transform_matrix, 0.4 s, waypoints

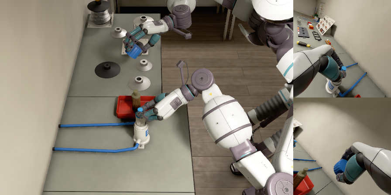R 720 -115 231, 69 16 -71, 66 25 71, 48, tips 21 23 153, 29 92 154, 6 92 155. L 747 183 166, 68 -44 -58, -54 -84 1, 1, tips 22 -43 153, 24 -73 154, 9 -55 78. Camera 898 1057 1114, -13 -70 -70, -98 20 -1
right matrix: -0.287 0.663 0.691 0.720 0.955 0.251 0.156 -0.115 -0.070 0.705 -0.706 0.231; gripper: 0.048; thumb: 0.021 0.023 0.153; index: 0.029 0.092 0.154; middle: 0.006 0.092 0.155
left matrix: 0.497 -0.536 0.683 0.747 -0.304 -0.844 -0.441 0.183 0.813 0.012 -0.582 0.166; gripper: 0.001; thumb: 0.022 -0.043 0.153; index: 0.024 -0.073 0.154; middle: 0.009 -0.055 0.078

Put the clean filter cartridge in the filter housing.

right matrix: -0.287 0.663 0.691 0.720 0.955 0.251 0.156 -0.115 -0.070 0.705 -0.705 0.232; gripper: 0.033; thumb: 0.024 0.054 0.145; index: 0.029 0.073 0.150; middle: 0.007 0.081 0.152
left matrix: 0.496 -0.536 0.683 0.748 -0.303 -0.844 -0.442 0.183 0.814 0.012 -0.581 0.119; gripper: 0.000; thumb: 0.023 -0.051 0.150; index: 0.025 -0.068 0.153; middle: 0.009 -0.056 0.078
